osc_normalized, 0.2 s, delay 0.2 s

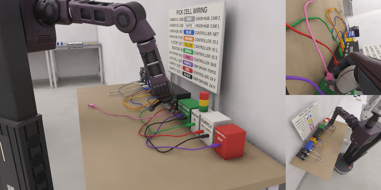R 261 -559 45, 43 -39 -81, 72 69 5, 3, tips 14 29 104, 13 52 106, 6 37 53, -8 36 47, -18 35 43. Base. Camera -616 -895 417, 84 46 -30, 48 -88 -2

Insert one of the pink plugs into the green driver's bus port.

[0.015, -0.019, -0.001, -0.007, 0.011, 0.033, 1.00, 0.000, 0.000, 0.000, 0.000, 0.000, 0.000, 0.000, 0.000, 0.000, 0.000, 0.000, 0.000, 0.000, 0.000, 0.000, 0.000, 0.000, 0.000]
